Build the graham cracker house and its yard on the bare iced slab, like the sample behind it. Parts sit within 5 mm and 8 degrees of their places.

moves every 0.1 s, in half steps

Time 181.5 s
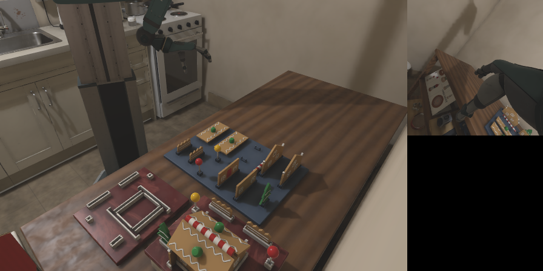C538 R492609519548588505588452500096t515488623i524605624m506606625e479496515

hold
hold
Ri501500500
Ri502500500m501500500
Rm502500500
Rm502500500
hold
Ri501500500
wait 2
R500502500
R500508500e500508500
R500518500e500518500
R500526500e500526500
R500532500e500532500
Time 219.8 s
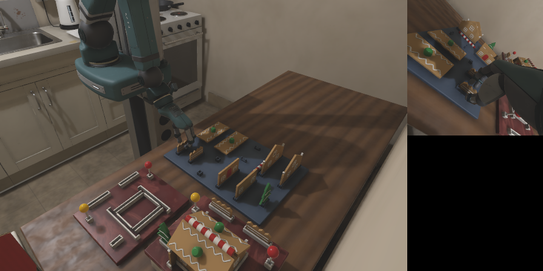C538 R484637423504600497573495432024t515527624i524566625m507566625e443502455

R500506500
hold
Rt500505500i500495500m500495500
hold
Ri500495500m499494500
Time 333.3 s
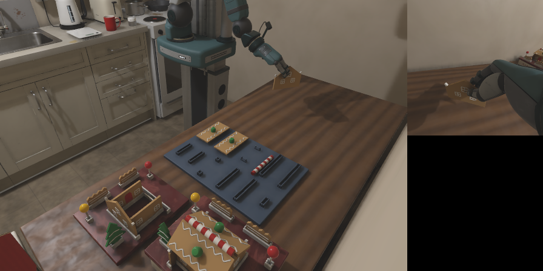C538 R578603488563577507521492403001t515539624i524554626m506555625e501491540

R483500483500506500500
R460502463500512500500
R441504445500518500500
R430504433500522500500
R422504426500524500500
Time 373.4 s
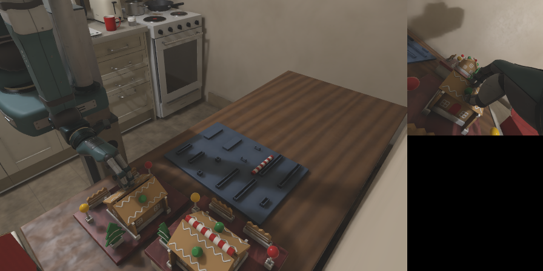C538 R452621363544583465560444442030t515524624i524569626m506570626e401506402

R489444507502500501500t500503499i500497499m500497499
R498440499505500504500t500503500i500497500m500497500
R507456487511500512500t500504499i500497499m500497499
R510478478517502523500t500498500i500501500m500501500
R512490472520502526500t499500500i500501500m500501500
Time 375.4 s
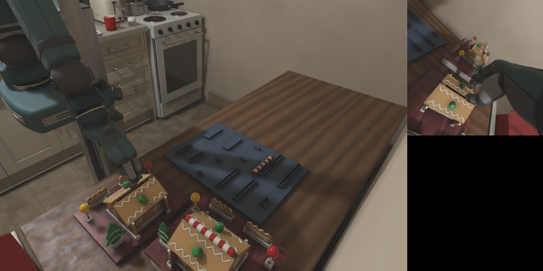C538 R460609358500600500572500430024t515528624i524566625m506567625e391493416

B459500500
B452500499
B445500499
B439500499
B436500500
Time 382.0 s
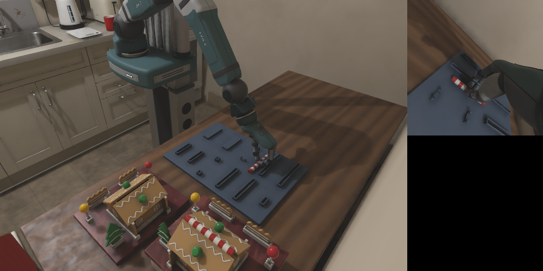C538 R547641407500600500572500431003t516537624i523556625m506554625e480524465

R487496512t500493500i500506500m500510500
R490490509t500489500i500511500m500516499
R494480504m500511500
R503472497m500504500
R510468489
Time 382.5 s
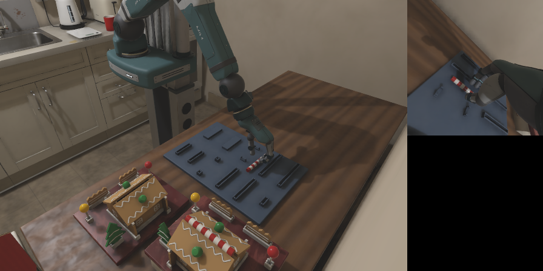C538 R545637408500600500572500431024t515528624i524565625m506567625e478520467

R509478493
hold
hold
R500500500
R498504499
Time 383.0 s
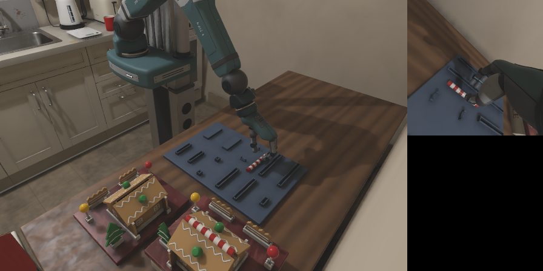C538 R546634407500600500572500431024t516527624i524566625m506566625e478519467

R493520502
R487536506501502498500
R492540506
R497536501
R500522500
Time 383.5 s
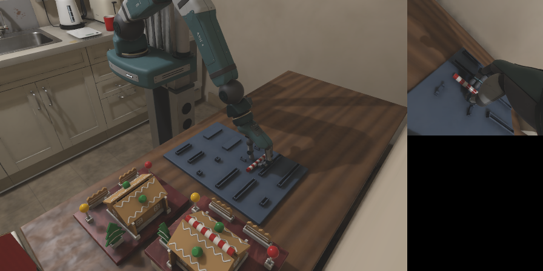C538 R545643408501600500571499430023t516527624i524566625m506565624e480523465

R500506500500500500500
hold
Rt500505500i500496500m500497501
hold
Ri500496500m500496500
Rt499504500i500495500m500495500
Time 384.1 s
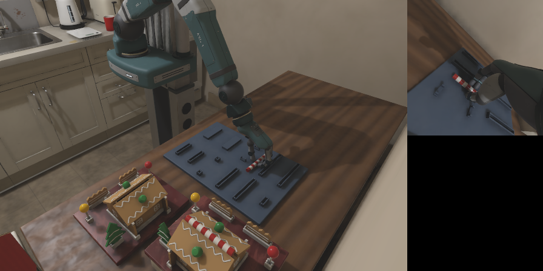C538 R545643408501600500571499430016t516531624i524562625m506563625e480524465

Rt499503500m500495500
Rt500503500i500495500m500496500
Rt500504500i500495500m500495500
Rt500501500i500499500m500499500
Rt500505498i500499499m500499499
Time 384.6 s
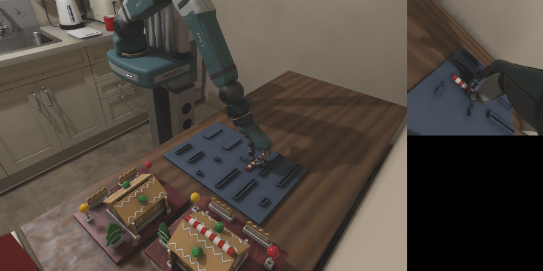C538 R545643408501600500571500430010t515533625i524557626m506558626e480524465

Rt501509497i499497498m500497498
Rt501511496i499496498
hold
Rt501510497i499496499m499496498
hold
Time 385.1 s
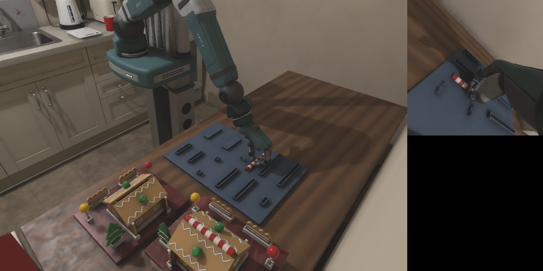C538 R545643408501600500571500430008t515534624i524557625m507558625e480524465

hold
R500486500
R498468499
R495452507
R489444519
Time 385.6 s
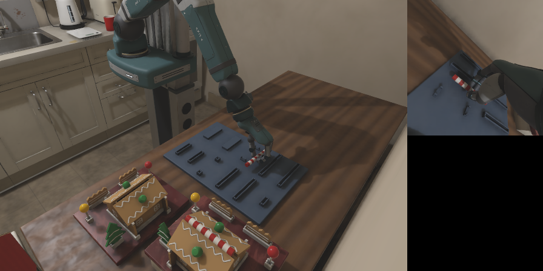C538 R544639408501600500571500430008t515534624i523558625m506557625e478519467

R482438540500496500500
R472438560
R468436567500494500500
R467436569500494500500
R470440568502494501500
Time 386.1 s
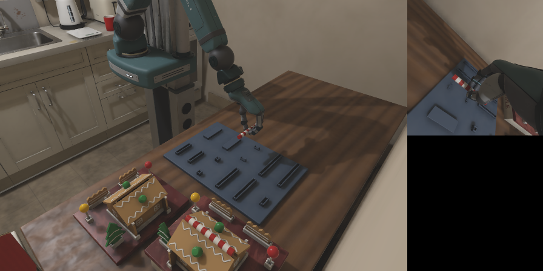C538 R537620423501600500574499433008t515534624i523558625m506557625e468502479

R471444564501494503500
R478456550501494503500
R486470533
R494486517
R498496506
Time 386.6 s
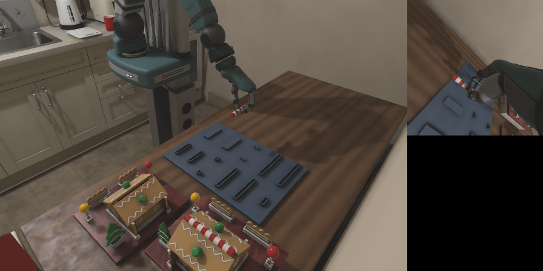C538 R532610435501600500577500436008t515534624i523558625m506557625e460494489

hold
R500500500500500500500
hold
B505500500
B513500500
B522500500
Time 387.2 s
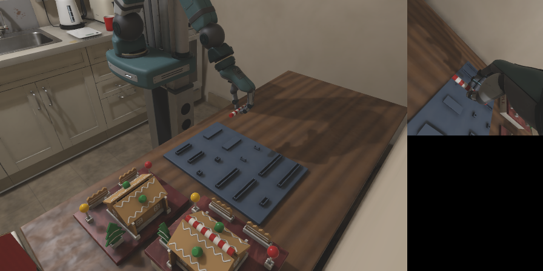C538 R530610433500600500577500436008t515534624i523558625m506557625e458494487

B531500500
B539500500
B546500500
B553500500
B558500501
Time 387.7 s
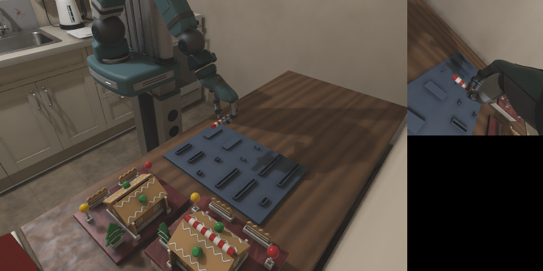C538 R515610417500600500577500436008t515534624i523558625m506557625e442494470

B562500501
B565500500
B567500500
B568500500
B569500501
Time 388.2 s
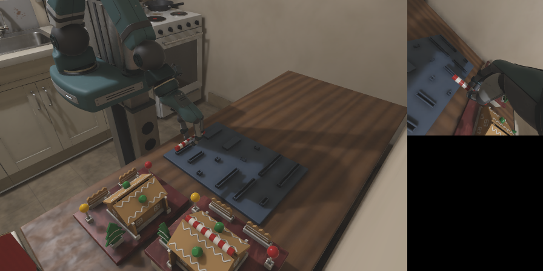C538 R490610390500600500577500436008t515534624i523558625m506557625e418494444

Rt500509498i499495498m500496499 B566500501
B563500500
B559500500
B554500500
B548500500
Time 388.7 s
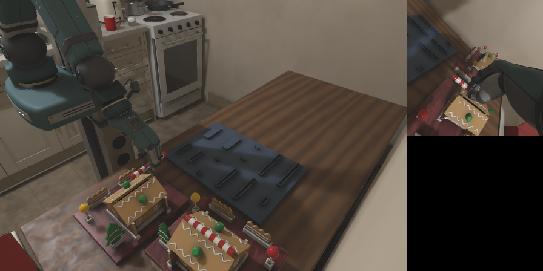C538 R466610366501600500577500436008t515534624i523557625m506558625e394494420

B541500500
B533500501
B524500501
B515500500
B506500500
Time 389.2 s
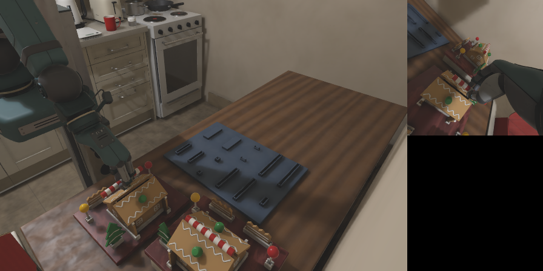C538 R456610354501600500577500436008t515534624i523557625m506558625e383494408

hold
hold
hold
hold
R508502507503500503500
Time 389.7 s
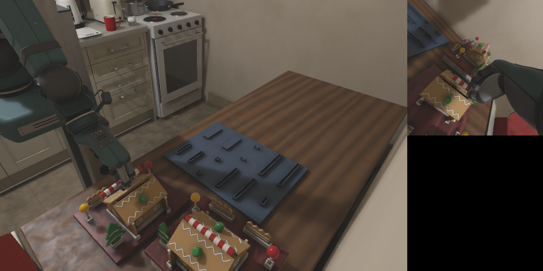C538 R455610354500600500577500436008t515534624i523557625m506558625e383494407

R516508514507500505500
R518516515509500505500
R518520515509500505500
R511524510505500504500
R502526505
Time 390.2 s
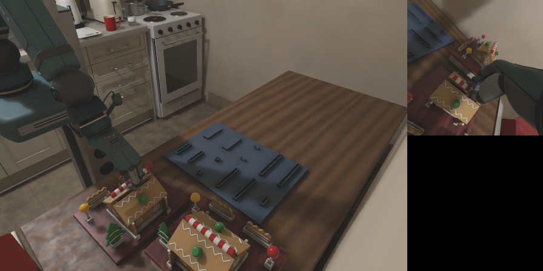C538 R459614357496600507577508437008t515534624i523557625m506558625e388497406

R499518502
R500506500500500500500
hold
hold
R499502502
R501506503501500503500
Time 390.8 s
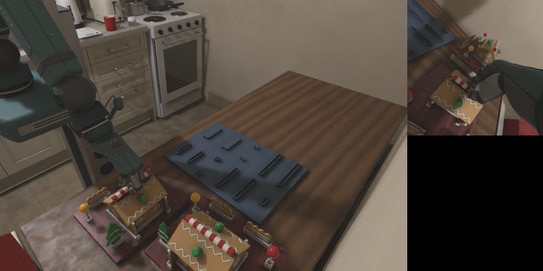C538 R459617357496600507577508437008t515534624i523557625m506558625e389498405

R501508503
R502508501
R500506500
R500506500t501507498i500497499
Rt500502500i500499500m500499500
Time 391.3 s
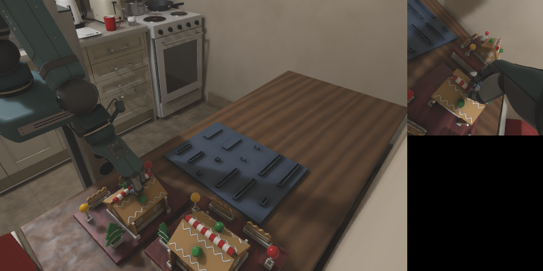C538 R459619358495600508577509437008t515534624i523557625m506558625e390499404

R500502500500500500500t500499500i500501500m500501500
Rt500497500i500503500m500504500
Rt500496500i500505500m500505500
Rt500496500
Rt500498500i500503500m500504500
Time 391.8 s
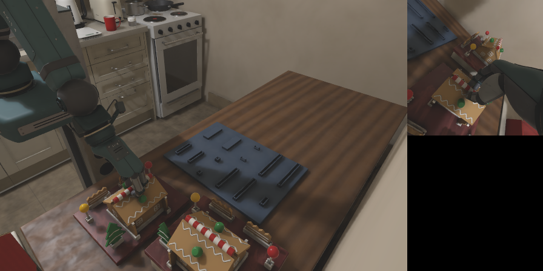C538 R459620358495600508577509437016t515531625i523561625m506562626e391499404

Ri500502500m500502500
hold
hold
hold
R500478500
R497456503t500495500i500506500m500506500
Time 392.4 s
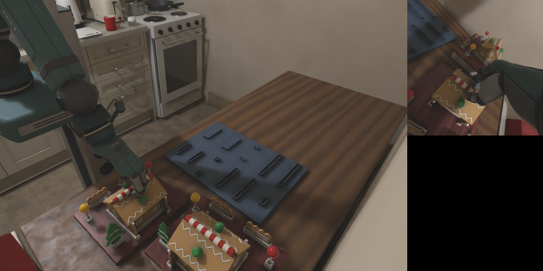C538 R459619358495600508577509437020t515529624i523564625m506564626e390498405

R483438511t500483500i500518500m500518500
R467432522t501472500i500529500m500528500
R444442539t501464499i500531501m500531501
R424458554i500522499m500526499
R415466559t500484498
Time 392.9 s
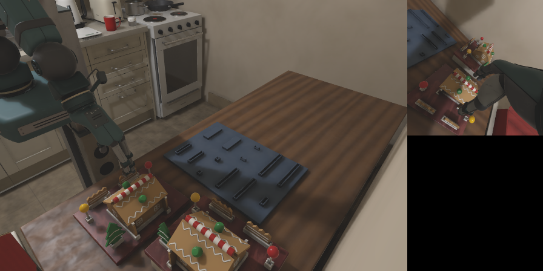C538 R448602366495600507577508437092t515493624i524601626m506599627e374488416

R419470556502502501500i500505498
R435478545
R455486531
R478492515
hold
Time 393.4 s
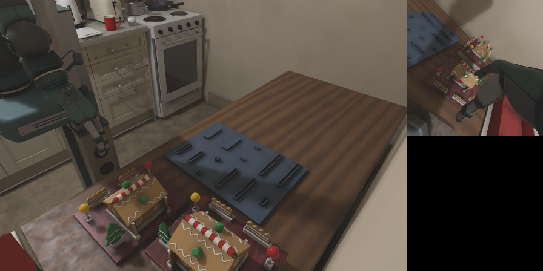C538 R433597376495600508576509436096t515487623i523601626m506606625e359483428

hold
hold
hold
hold
hold
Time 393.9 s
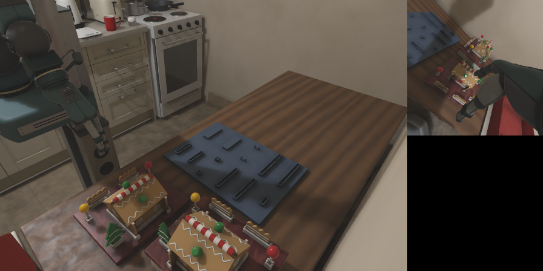C538 R433597376495600508576509436096t515487623i523601626m506606625e359483428

hold
hold
hold
hold
hold
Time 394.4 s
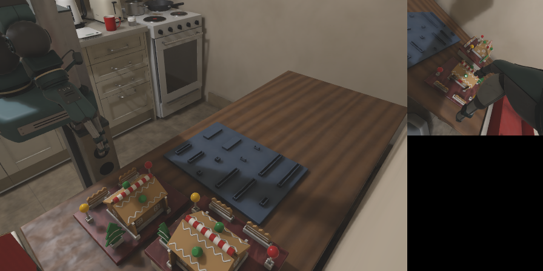C538 R433597376495600508576509436096t515487623i523601626m506606625e359483428

done
